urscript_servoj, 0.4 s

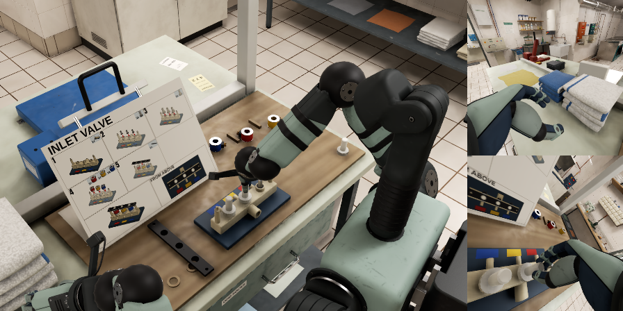R joints 148 -10 46 113 63 -28 68, 434 -99 117, 0 0 -100, 52 -85 0, 10, tips 13 28 105, 21 51 106, 5 50 105, -9 36 47. L joints 167 81 52 115 84 17 14, 480 440 268, 63 -31 -71, -45 -89 0, 44, tips 13 -11 104, 19 -67 105, 5 -68 105, -8 -33 56. Torso joints 702. Camera -71 648 1060, 43 -59 -68, -81 -59 0
servoj([2.5886, -0.1669, 0.8097, 1.9808, 1.1064, -0.4961, 1.1797]) # right
rq_move(223) # right
set_thumb([0.013, 0.028, 0.105]) # right
set_index([0.021, 0.051, 0.106]) # right
set_middle([0.005, 0.050, 0.105]) # right
set_ring([-0.009, 0.036, 0.047]) # right
servoj([2.9096, 1.4138, 0.9094, 2.0075, 1.4681, 0.2996, 0.2516]) # left
rq_move(115) # left
set_thumb([0.013, -0.011, 0.104]) # left
set_index([0.019, -0.067, 0.105]) # left
set_middle([0.005, -0.068, 0.105]) # left
set_ring([-0.008, -0.033, 0.056]) # left
set_torso([0.702])

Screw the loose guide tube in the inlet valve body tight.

servoj([2.6087, -0.1389, 0.8120, 2.0357, 1.0661, -0.4144, 1.1111]) # right
rq_move(215) # right
set_thumb([0.013, 0.026, 0.105]) # right
set_index([0.021, 0.052, 0.106]) # right
set_middle([0.005, 0.051, 0.105]) # right
set_ring([-0.009, 0.036, 0.046]) # right
set_thumb([0.013, -0.010, 0.104]) # left
